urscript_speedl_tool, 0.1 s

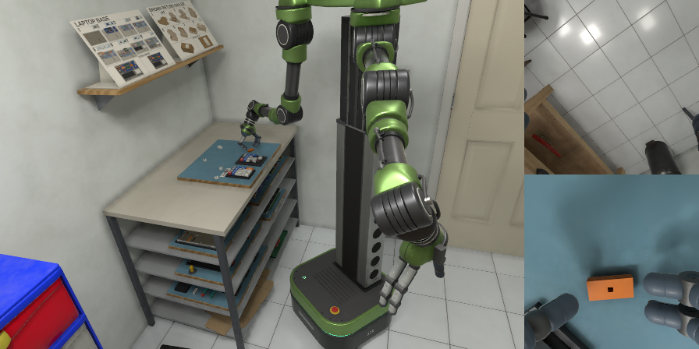R -152 866 1851, 0 100 0, 79 0 61, 45, tips 0 -32 129, 12 30 131, -12 31 131. L 254 571 495, 0 100 1, 87 0 49, 126, tips 0 75 145, 12 -74 147, -12 -74 147. Base. Camera 906, -5 49 87, 100 10 0

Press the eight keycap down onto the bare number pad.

speedl(in_tool([0.001, 0.003, 0.042, 0.00, 0.00, 0.00]), a=5) # right
rq_move(173) # right
set_thumb([0.000, 0.044, -0.002]) # right
set_index([0.000, -0.040, 0.001]) # right
set_middle([0.000, -0.045, 0.001]) # right
speedl(in_tool([0.000, 0.000, 0.000, 0.00, 0.00, 0.00]), a=5) # left
rq_move(0) # left
set_thumb([0.000, 0.000, 0.000]) # left
set_index([0.000, 0.000, 0.000]) # left
set_middle([0.000, 0.000, 0.000]) # left
set_base([0.000, 0.000, 0.00])
